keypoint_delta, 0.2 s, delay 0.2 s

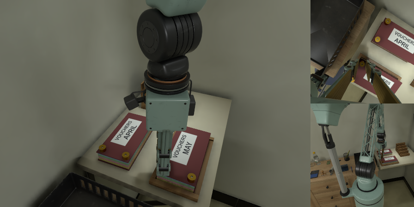R 24 436 358, 0 100 0, 0 0 100, 28. Camera 510, 0 57 83, 100 -1 0

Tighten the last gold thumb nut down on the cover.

R500500499529499510470499490
